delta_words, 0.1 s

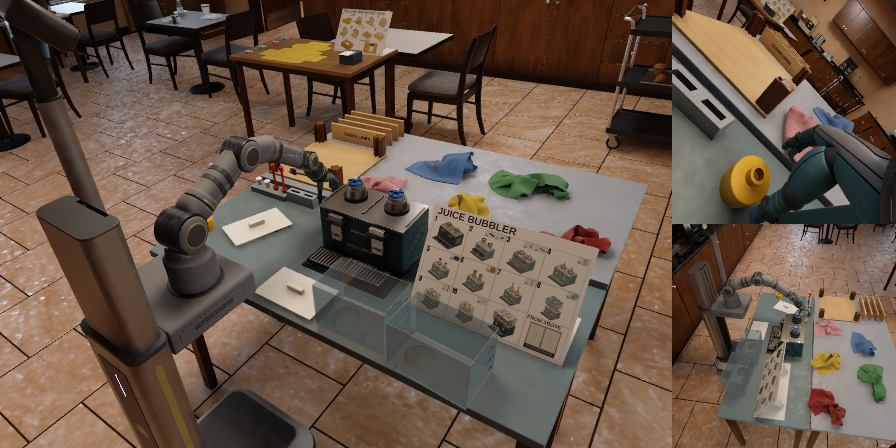R -93 905 1542, -1 100 0, 61 0 80, 75, tips 12 -4 105, 18 83 106, 3 83 105. Base. Camera 1005, -4 55 83, 100 7 0

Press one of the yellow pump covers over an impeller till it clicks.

R left 4 down 15 away 6 tipaway 0t500500500i500500500m500500500 B500500500
